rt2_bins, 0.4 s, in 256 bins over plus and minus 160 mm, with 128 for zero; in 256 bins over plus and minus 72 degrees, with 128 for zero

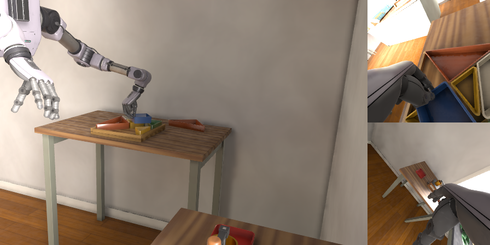R 391 -297 302, -4 -24 -97, 100 2 -5, 96, tips 15 -12 123, 26 105 124, 5 106 125, -16 106 122, -40 102 103. L 281 597 103, 20 14 -97, 79 57 24, 0, tips 15 -39 124, 21 -53 126, 5 -53 124, -12 -43 56, -28 -40 51. Base. Camera 978 -1005 489, -24 94 -23, 97 26 5

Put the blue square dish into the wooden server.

0 128 128 128 128 128 128 0 128 128 128 128 128 128 128 128 128 128 128 128 128 128 128 128 128 114 129 127 130 255 128 128 128 128 128 128 128 128 128 128 128 128 128 128 128 128 128 128
